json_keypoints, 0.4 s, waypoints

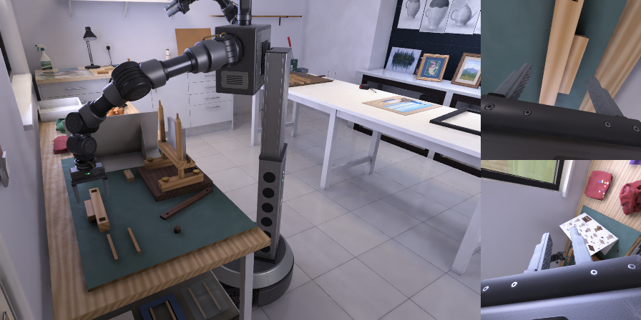R 554 -281 715, 60 62 -51, -1 -63 -78, 30. L 471 636 91, 1 0 -100, 72 70 0, 88. Base. Camera -310 1483 736, 22 -87 -43, -97 -25 1
{"right": {"points": [481.9, -355.8, 775.6, 553.8, -265.8, 733.8, 553.3, -297.0, 695.3]}, "left": {"points": [470.1, 636.7, 211.0, 509.5, 674.2, 91.0, 431.9, 598.5, 90.9]}, "base": [0.0, 0.0, 0.000]}

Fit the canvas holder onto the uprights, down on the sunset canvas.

{"right": {"points": [481.7, -356.3, 775.6, 553.6, -266.3, 733.9, 553.2, -297.5, 695.3]}, "left": {"points": [474.5, 635.4, 154.0, 513.9, 673.5, 34.3, 435.7, 598.5, 33.7]}}
